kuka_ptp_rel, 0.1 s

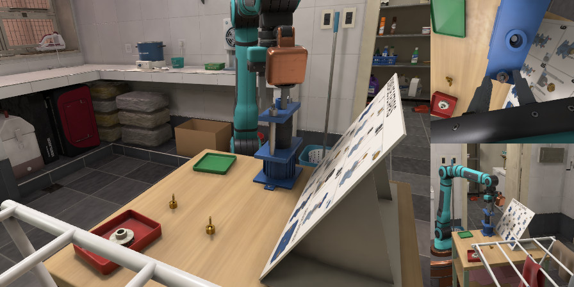R joints -10 3 91 0 86 -1, 684 115 1011, 0 0 -100, -20 98 0, 36. Camera 1333 107 1170, -91 -18 -36, -18 98 -5

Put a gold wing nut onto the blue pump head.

PTP_REL {A1 0.66, A2 0.89, A3 -1.47, A4 0.01, A5 0.59, A6 -0.66}
